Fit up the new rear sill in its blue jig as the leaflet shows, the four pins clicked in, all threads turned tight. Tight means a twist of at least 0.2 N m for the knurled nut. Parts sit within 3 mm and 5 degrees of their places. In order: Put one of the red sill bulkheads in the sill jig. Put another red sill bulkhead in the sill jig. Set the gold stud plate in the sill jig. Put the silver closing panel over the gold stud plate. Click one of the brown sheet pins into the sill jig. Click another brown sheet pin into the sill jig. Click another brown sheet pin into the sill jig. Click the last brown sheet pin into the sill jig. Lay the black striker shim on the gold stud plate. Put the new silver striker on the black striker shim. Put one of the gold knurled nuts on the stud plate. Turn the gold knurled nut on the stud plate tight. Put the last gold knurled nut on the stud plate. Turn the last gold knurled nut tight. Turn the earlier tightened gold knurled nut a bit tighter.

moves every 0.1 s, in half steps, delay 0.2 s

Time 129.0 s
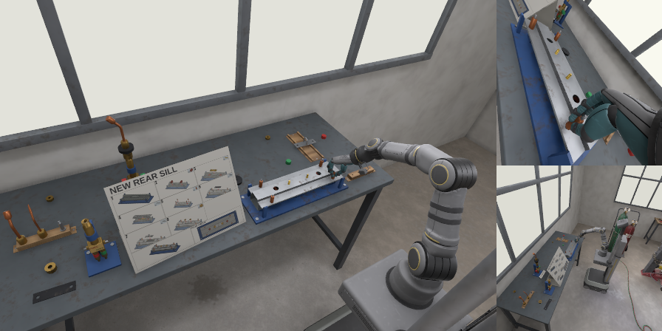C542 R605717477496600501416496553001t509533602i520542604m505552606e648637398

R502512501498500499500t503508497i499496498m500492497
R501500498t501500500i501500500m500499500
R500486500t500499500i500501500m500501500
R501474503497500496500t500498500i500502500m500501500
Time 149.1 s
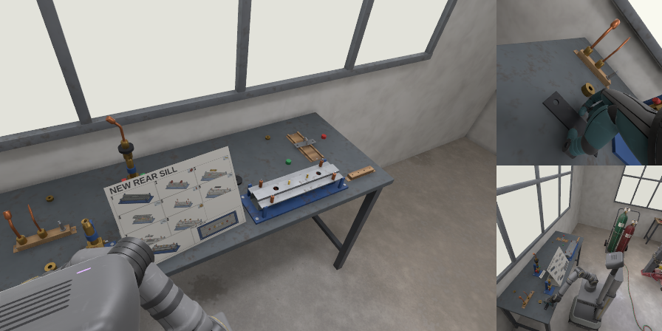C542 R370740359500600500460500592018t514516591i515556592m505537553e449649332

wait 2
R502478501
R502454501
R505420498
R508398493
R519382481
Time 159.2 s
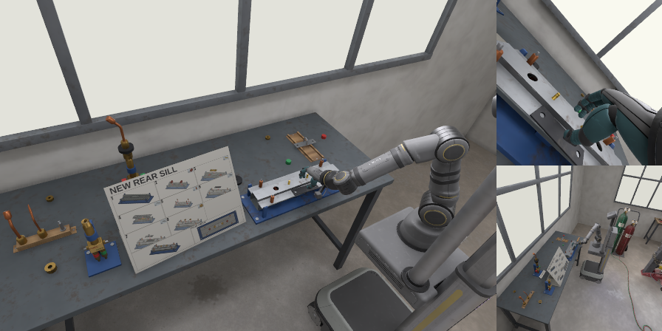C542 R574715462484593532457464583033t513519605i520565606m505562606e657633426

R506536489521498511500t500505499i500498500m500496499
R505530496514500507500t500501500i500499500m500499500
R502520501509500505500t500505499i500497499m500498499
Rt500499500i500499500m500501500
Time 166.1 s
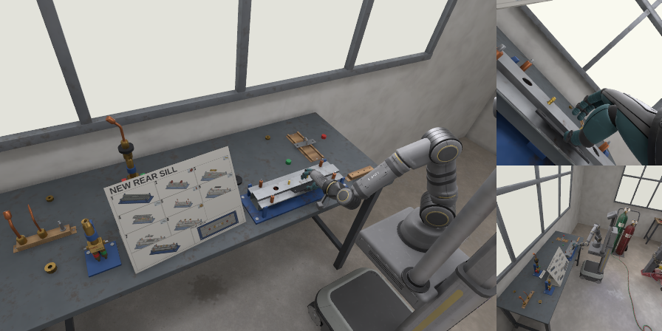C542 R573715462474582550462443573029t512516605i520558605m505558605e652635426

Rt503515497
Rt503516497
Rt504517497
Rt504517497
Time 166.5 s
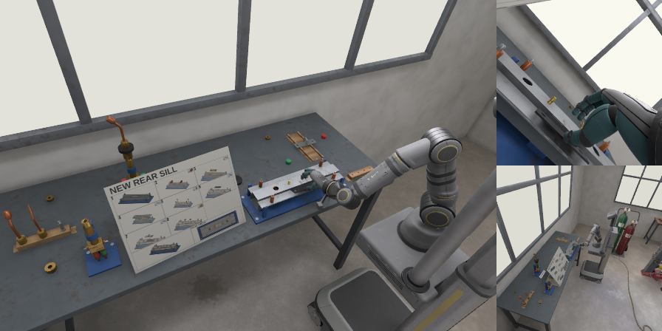C542 R573715462474582550462443573029t512516605i520558605m505558605e652635426

Rt504518496
hold
Rt504518496
Rt504517496
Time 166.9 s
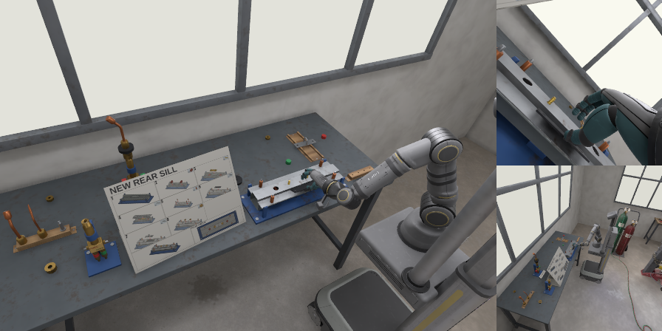C542 R573715462474582550461443573027t512518605i520558605m505558605e653635426

Rt504517496
hold
hold
Rt505514496
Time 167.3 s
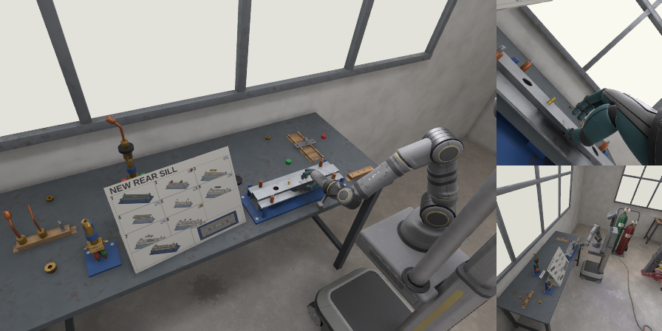C542 R574714462474583550461443573023t512522604i520558605m505558605e653634426

hold
hold
Rt502497502
Rt500493503
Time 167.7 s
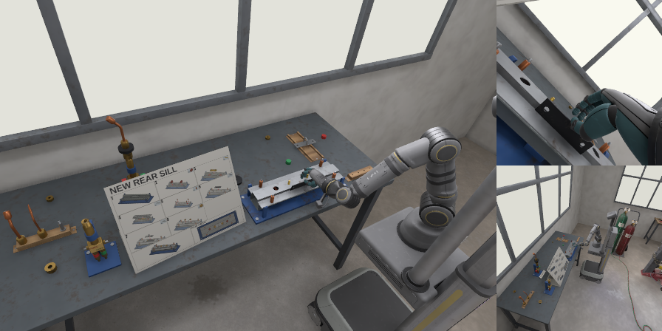C542 R573715464474582551462443573005t516540599i520558605m505558605e652635427

Rt500489504
Rt499487505
Rt498485505
Rt498482506
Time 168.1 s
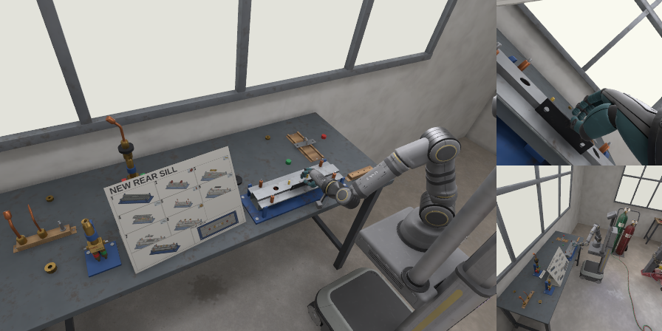C542 R573715464473582551462442572007t516538599i520558605m505558605e652635427

Rt497480505
Rt497477505
Rt496475505
Rt496475504
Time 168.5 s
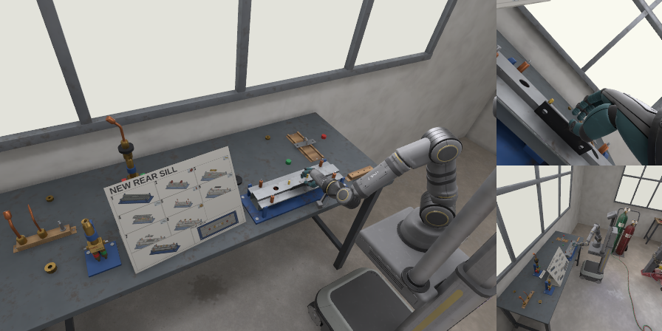C542 R573714463473582551462442572012t516533601i520558605m505558605e652635426

Rt496477502
R498504508t497490500
Rt500507500
Rt501514500
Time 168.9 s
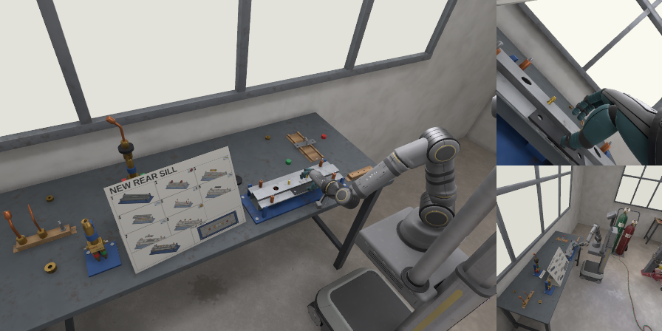C542 R573715464474582551462443573038t512507605i520558605m505558605e652635427

Rt502514499
Rt501509499
R504500497502500501500
R505502494506500505500
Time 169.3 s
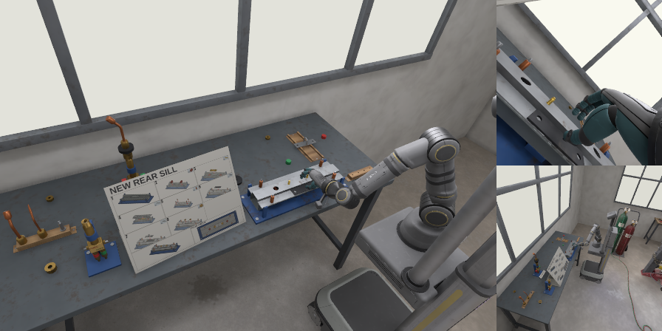C542 R573715464473582551462443572027t513518605i520558605m505558605e652635427

R506502488508500506500
R507502486512500508500
R507504486512500506500
R509504487512500506500
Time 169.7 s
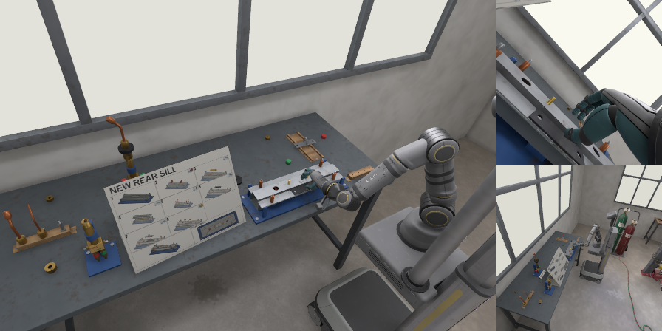C542 R573715462472580553463440571024t513521605i520558605m505558605e651635427

R509504487511500506500
R509504487511500506500
R508504488512500506500
R508506488512500506500
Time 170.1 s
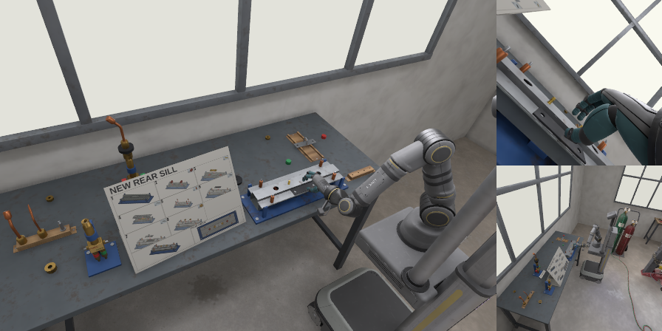C542 R574716460469575559466434566024t513521605i520558605m505558605e649636426

R507508490512500506500
R505512494509500505500
R504514497507500504500
R503514499505500503500
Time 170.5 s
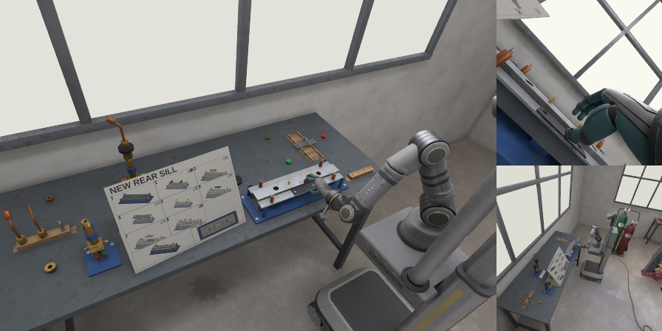C542 R575717458466570563468428562024t513521605i520558605m505558605e645638426

R503514499505500503500
R502514501505500503500
R502516501
R502516501505500503500
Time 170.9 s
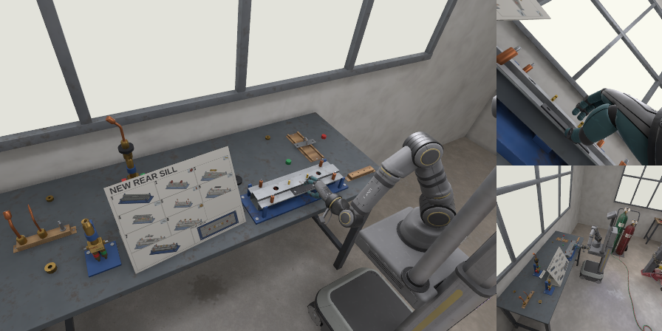C542 R576719458465567566469426559024t513521605i520558605m505558605e642640427

R499516502
R499516502
R499514506
R498514508
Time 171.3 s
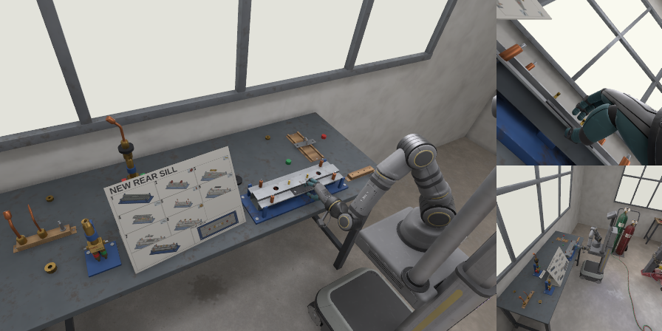C542 R576721458464565567470424557024t513521605i520558605m505558605e638642428

R498510508
R499508506
R500506504
R501506503
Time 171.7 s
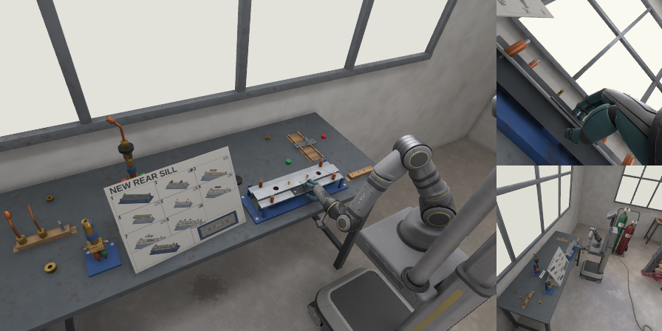C542 R575724459464565568470424557024t513521605i520558605m505558605e636644428

R502506501
R502506501
R502506501
R502506501
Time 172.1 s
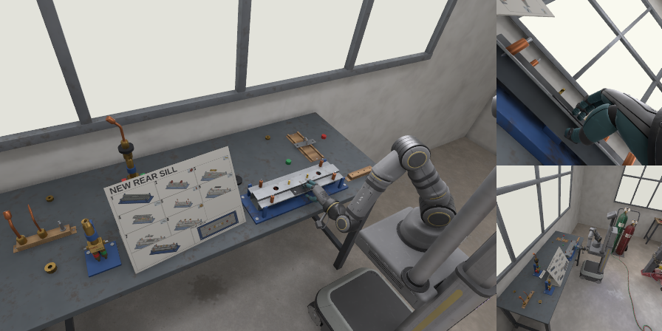C542 R575725459464564568470424557024t513521605i520558606m505558605e635645429

R501500503
R501498503500500500500m500498501
Ri500498500
Ri500498499m500498500
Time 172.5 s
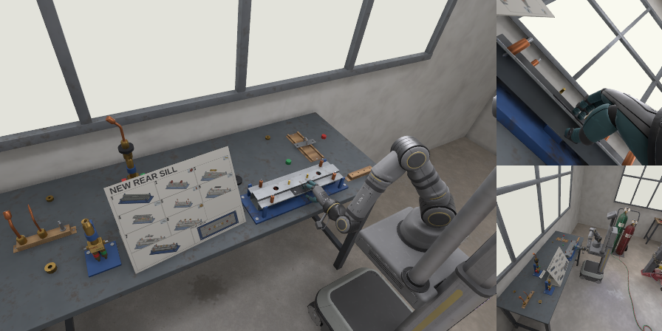C542 R575725459464564568470423557025t513521605i520559606m505559605e635645429

Rm500498500
hold
Ri500499500
Rm500498499
R501502503
R502502501
R503502499
R505502496m500497499
R505502494
R505502494
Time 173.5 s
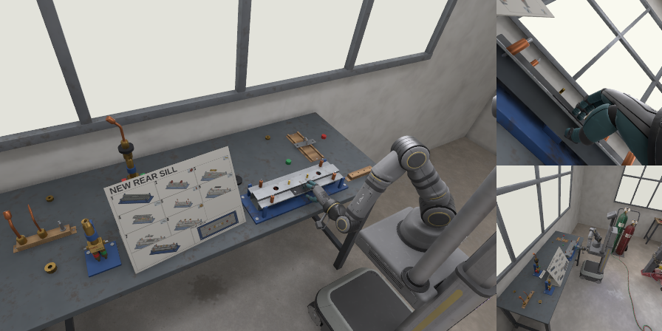C542 R575725459464564568470423557024t513521605i520557605m505559605e635645429

R505502494
R505502494m500496499
R505502494
hold
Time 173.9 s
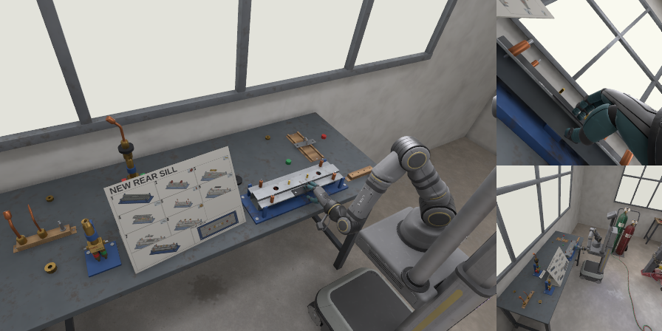C542 R576725457464564568470423557024t513521605i520558605m505559605e635645428

Rm500495499
Ri500498500
R500502500
hold
hold
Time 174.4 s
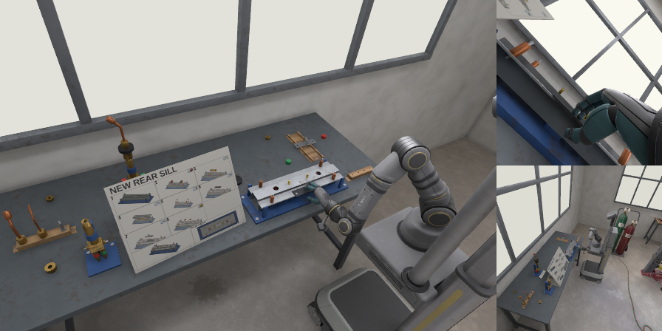C542 R576725456464564568470423557024t513521605i520557605m506558605e635645428

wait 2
R502502501m499495499
R503502499
R504502497
hold
Rm500495498
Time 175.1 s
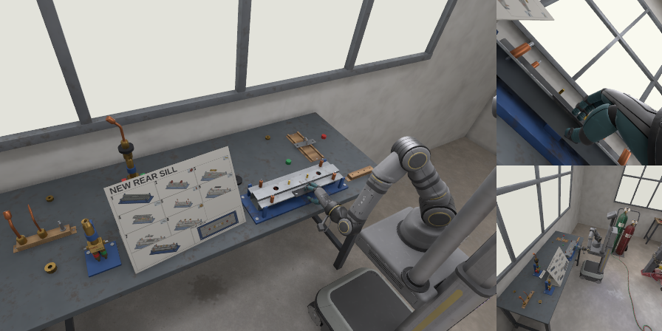C542 R576725456464564568470423557023t513521605i520557605m505558605e635645428

R503502499
hold
Ri500499499
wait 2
Ri499500500
hold
R502500501
R502496501
R502494501
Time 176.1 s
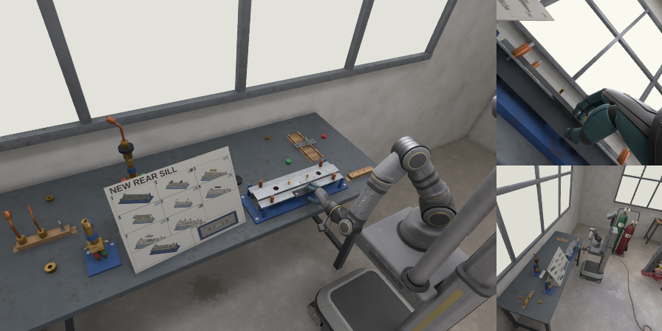C542 R577725456464564568470423557024t513521605i520558605m505558605e635645428

R501492503
R500492504i501500500
R499492511
R497494514m500503501
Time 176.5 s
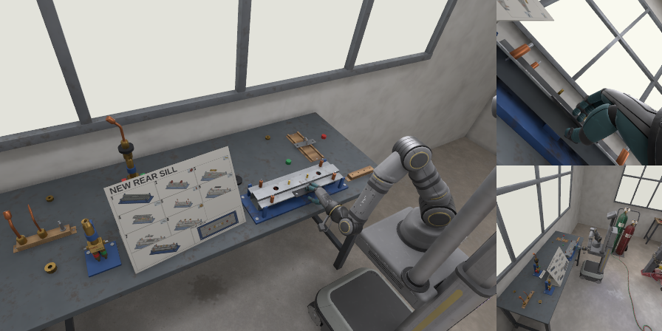C542 R577724456464564568470423557022t513521605i519557605m505554604e636645427

R496496516m500504501
R494498515
R495498513
R496500512
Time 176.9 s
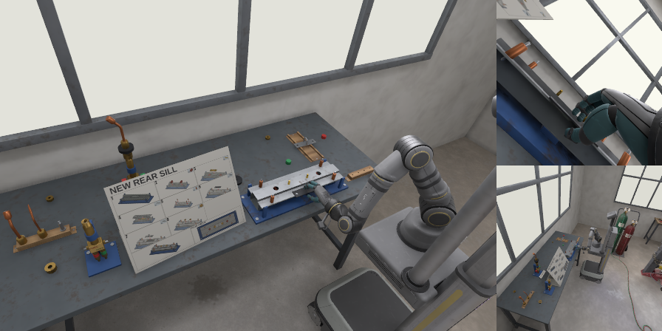C542 R576723457464564568470423557023t513521605i520557605m505556605e636644428

hold
hold
hold
hold
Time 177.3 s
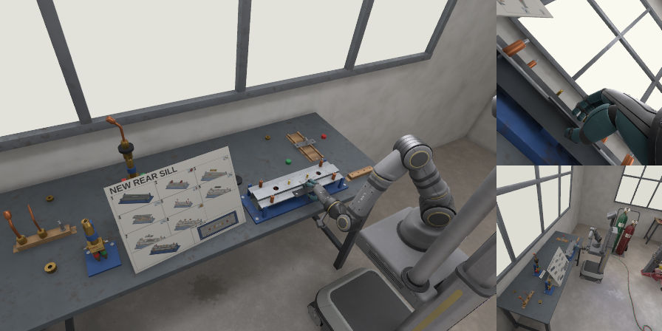C542 R575723459464564568470423557023t513521605i520557605m505557605e636644428

R502496501
R502492501
R501488503
R501486503
R501486503
R501488503
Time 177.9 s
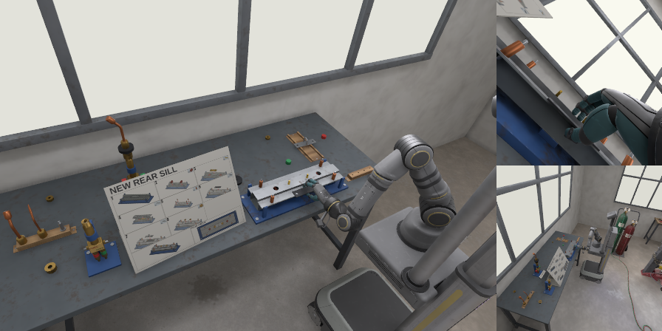C542 R575722459464564568470423557023t513521605i520557605m505557605e637644428

R502488501
R502490501
R502488501
R501490503
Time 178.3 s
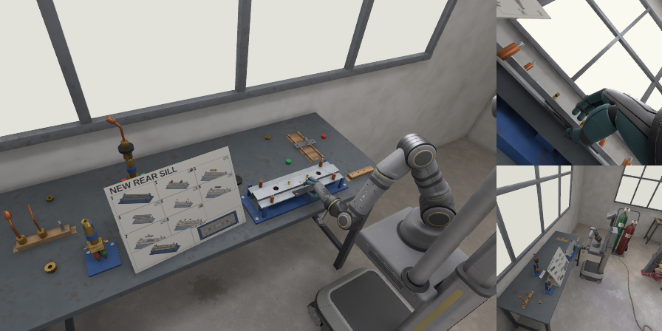C542 R575721459464564568470423557024t513521605i520557605m505557605e639642428

R501490503
Rt500501499
hold
hold
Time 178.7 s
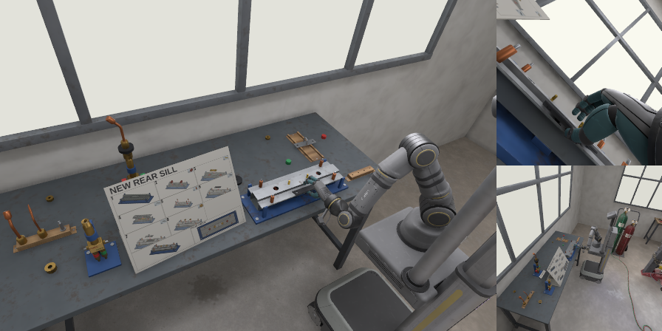C542 R575719459464564568470423557023t513521605i520557605m505557605e640641428

hold
hold
R501498503
R500496504
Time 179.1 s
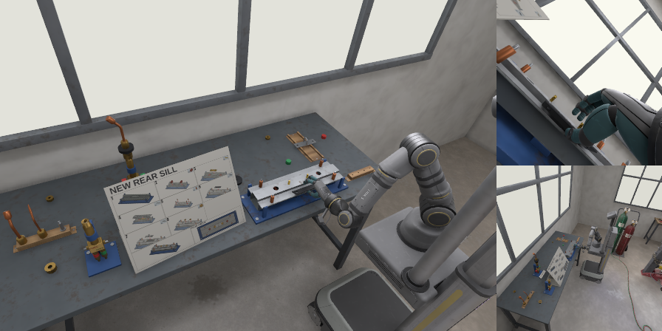C542 R575719459464564568470423557023t513521604i520557605m505557605e640641428

R499496506
R499496506
R498496508t499500500
hold
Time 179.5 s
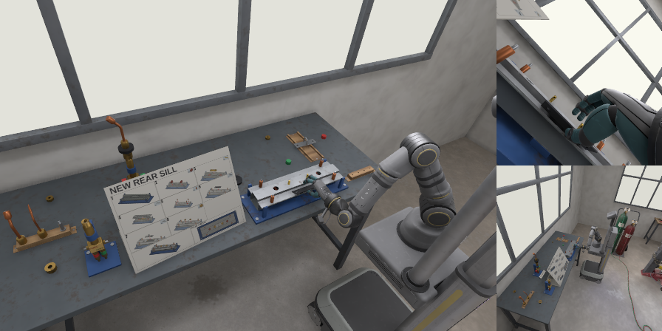C542 R575718459464564568470423557023t513521604i520557605m505557605e640641428

R499498506t499500501
hold
hold
Rt500501500
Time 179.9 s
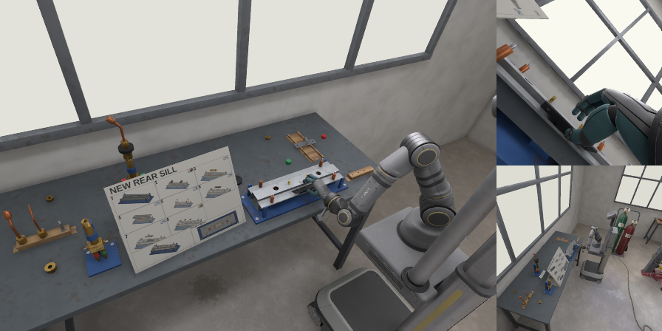C542 R575718460464564568470423557024t512521604i520557605m505557605e641641428

hold
Rt501500500
Rt501502500i500498501m500498501
Ri500496501m500496501
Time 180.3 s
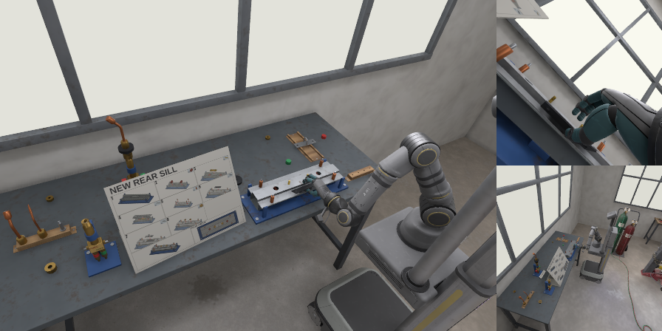C542 R575718460464564568470423557023t512521605i520557605m505557605e641641428

Ri500495500m500496500
Ri500493500m500494500
Ri500493500m500494500
Ri500494500
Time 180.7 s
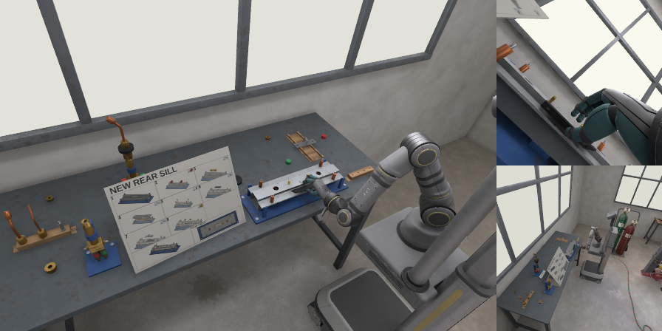C542 R575718460464564568470423557018t513523605i520553606m505553605e640641428

Ri500493500m500494500
Ri500493499m500494499
Rm500494499
Rt500505499i499497499m500499499
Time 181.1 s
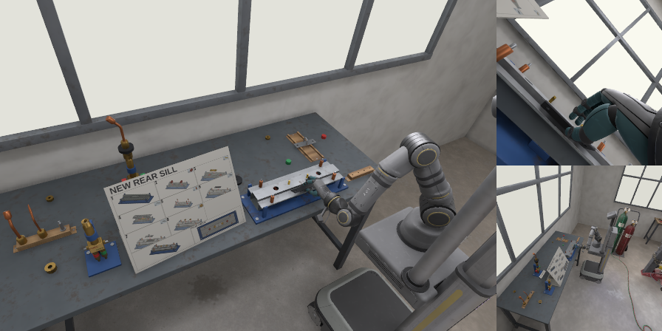C542 R575718460464564568470423557011t513523605i521546606m505547606e640641428

Rt501510497i498497498m500499498
Rt501516495i498495497m500497497
Rt501516495i498494497m500495497
Rt501512496
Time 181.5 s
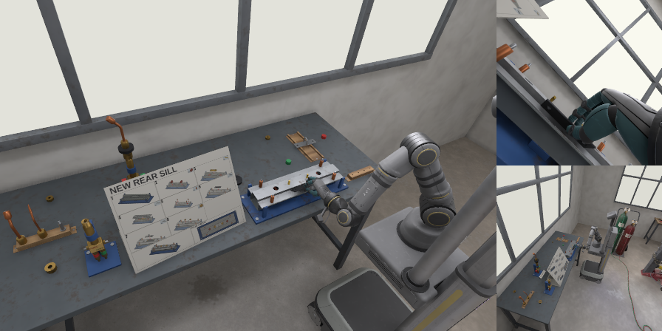C542 R575718460464564568470423557002t513528604i519541605m505543604e640641428

Ri498492497
Rt501511496m499495498
hold
Rt501512496
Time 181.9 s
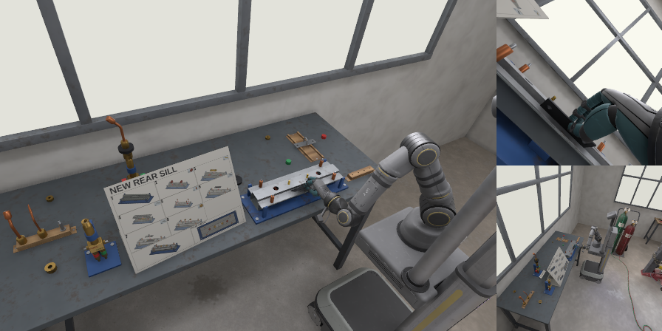C542 R575718460464564568470423557000t513530603i520541605m506542603e640641428

hold
hold
R501496503
R502492501
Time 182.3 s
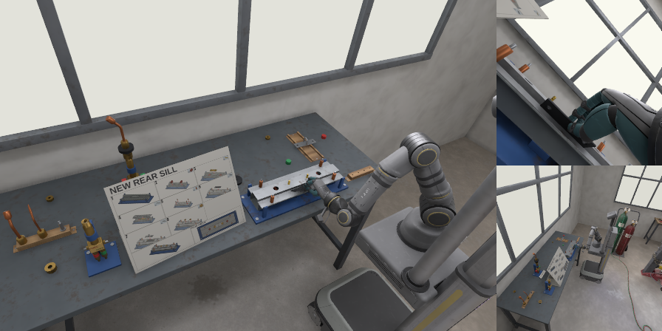C542 R575718460464564568470423557000t513530603i520540605m505541603e641641428

R502488501
R502486501
R502482501
R502482501
